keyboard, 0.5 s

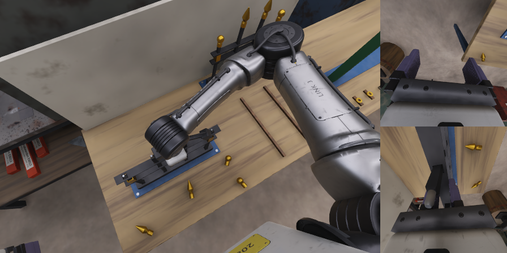R -55 541 130, -4 100 6, 47 7 -88, 25. L -471 577 -162, 0 100 0, 87 0 50, 94. Base. Head -30 69. Camera 814, 0 93 37, 100 0 0

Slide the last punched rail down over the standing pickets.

R> f33 i1 x25
